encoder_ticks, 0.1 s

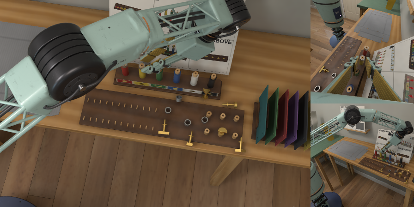R joints 39 64 54 17 99 24, 748 -463 123, -26 59 -77, 91 40 0, 29. Torso joints 148. Base. Camera 216 -661 1278, 33 11 -94, 31 -95 0
2496,2775,2658,2242,3170,2318,29,148,0,0,2048

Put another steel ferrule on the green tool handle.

2499,2729,2690,2222,3126,2355,29,148,0,0,2048
